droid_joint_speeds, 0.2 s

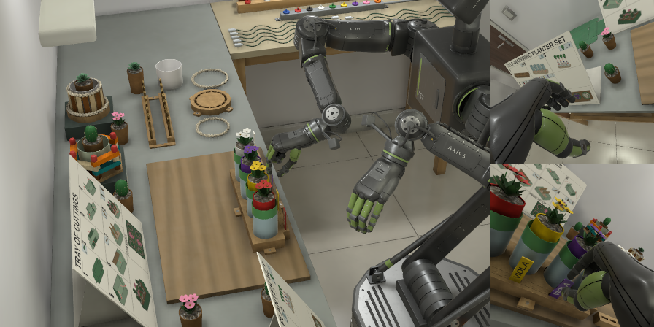R joints 96 15 -114 110 -151 84 -62, 525 -3 111, 38 2 -92, 92 -10 38, 5, tips 15 32 124, 15 62 126, 6 43 71, -10 40 65, -22 40 58. L joints 107 83 -83 123 70 -95 65, 410 402 264, 0 0 -100, -86 -50 0, 66, tips 15 -6 125, 21 -87 126, 4 -88 126, -12 -88 122, -27 -89 109. Torso joints 385. Base. Camera 873 1548 1301, -14 -80 -59, -98 20 -4

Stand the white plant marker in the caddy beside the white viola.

[0.29, 0.24, 0.09, 0.39, 0.33, -0.04, -0.32, 0.95, 0.000, 0.000, 0.000, 0.000, 0.000, 0.000, 0.000, -0.002, 0.007, 0.000, 0.000, 0.000, 0.000, 0.000, 0.000, 0.00, 0.00, 0.00, 0.00, 0.00, 0.00, 0.00, 0.31, 0.000, 0.000, 0.000, 0.000, 0.000, 0.000, 0.000, 0.000, 0.000, 0.000, 0.000, 0.000, 0.000, 0.000, 0.000, 0.000, 0.000, 0.000, 0.00]
